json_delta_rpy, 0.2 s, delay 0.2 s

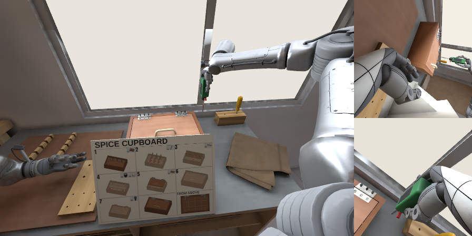R 724 -503 277, 0 0 -100, 97 -26 0, 36, tips 15 27 134, 26 79 136, 7 79 135, -11 46 60. L 647 158 136, -46 -82 32, -47 54 70, 24, tips 15 -30 134, 26 -70 135, 6 -70 136, -11 -44 71. Base. Head -26 35. Camera 136 -40 593, 73 -36 -58, -44 -90 0

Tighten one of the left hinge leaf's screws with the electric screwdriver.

{"right": {"position": {"x": 13.3, "y": 45.1, "z": 4.4}, "rotation": {"roll": -0.1, "pitch": 0.1, "yaw": 0.6}, "grip": 0.20}, "left": {"position": {"x": 0.1, "y": 0.3, "z": -0.2}}}
